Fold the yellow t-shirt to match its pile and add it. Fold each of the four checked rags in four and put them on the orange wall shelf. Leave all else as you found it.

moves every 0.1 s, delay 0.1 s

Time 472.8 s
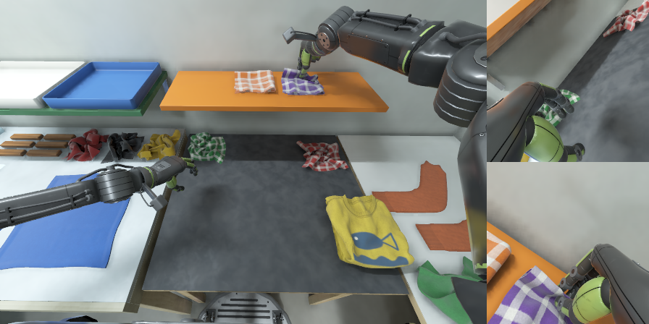C549 R550568411501596529502471596000t515530624i522544624m503543624r490543556l478542551e578526302 L456622336517595526449531420046t515483624i524423625m506423625r490460566l478461560e374564262

R501499499504497500500
R501499500506496501500
R502500501507495501500
R502500501508494501500
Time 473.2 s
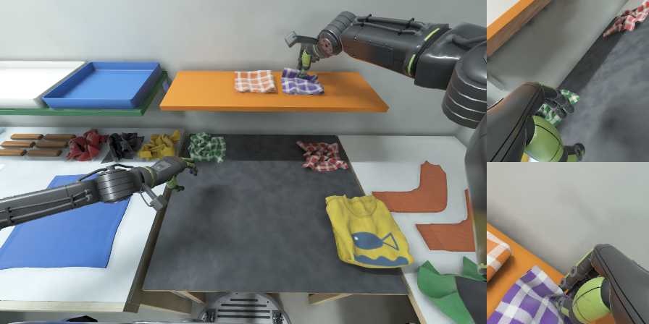C549 R550568412499593536496464593000t515530624i522544624m503543624r490543556l478542551e582526301 L456622336517595526449531420046t515483624i524423625m506423625r490460566l478461560e374564262

R502500500508494501500
R502499500508495500500
R502499501507495500500e510511499
R501499500506495501500
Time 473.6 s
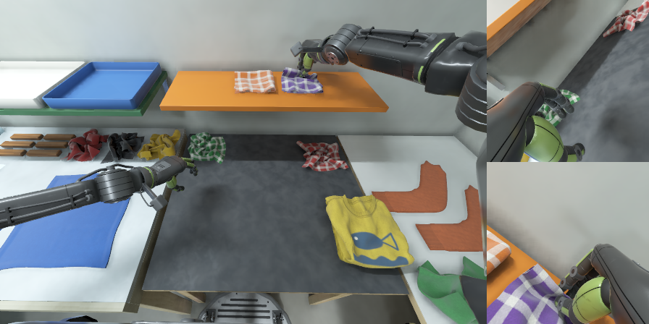C549 R550568414494588547488453587000t516530624i522544624m503543624r490543556l478542551e587528300 L456623336517595526449531420046t515483624i524423625m506423625r490460566l478461560e374564262

R502500500505497501500
hold
hold
hold
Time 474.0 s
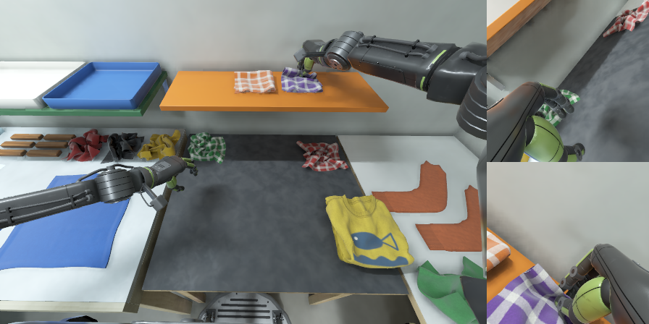C549 R550568414493587550487450586000t516530624i522544624m503543624r490543556l478542551e588529299 L456623336517595526449531420046t515483624i524423625m506423625r490460566l478461560e374564262

R500499499501500500500t501517495i499495498m502496497r500500501
R501497500502500500500t500510498i501505501m502505500r500499502l501498502
R501494500503500500500t500502500i502516502m501516501r500499505l500499504
R501491499t499498501i502519502m500516501r500498505l500498505
R500486494502502501500t499495501i500518500m500518501
